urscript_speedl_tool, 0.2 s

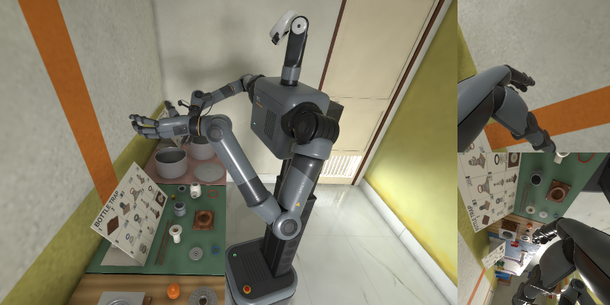R -202 448 862, -31 -6 -95, 19 97 -12, 96, tips 17 -13 122, 29 106 123, 6 107 125, -13 40 67. L -230 251 607, -75 -14 65, 66 -22 72, 96, tips 17 13 122, 29 -106 123, 6 -107 125, -18 -107 121. Base. Camera 930, 2 54 84, 100 -4 0

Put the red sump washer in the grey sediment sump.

speedl(in_tool([0.034, 0.186, 0.025, 0.18, 0.67, 0.94]), a=5) # right
rq_move(0) # right
set_thumb([0.000, 0.000, 0.000]) # right
set_index([0.000, 0.000, 0.000]) # right
set_middle([0.000, 0.000, 0.000]) # right
set_ring([0.000, 0.000, 0.000]) # right
speedl(in_tool([0.000, 0.000, 0.000, 0.00, 0.00, 0.00]), a=5) # left
rq_move(0) # left
set_thumb([0.000, 0.000, 0.000]) # left
set_index([0.000, 0.000, 0.000]) # left
set_middle([0.000, 0.000, 0.000]) # left
set_ring([0.000, 0.000, 0.000]) # left
set_base([0.000, 0.000, 0.00])
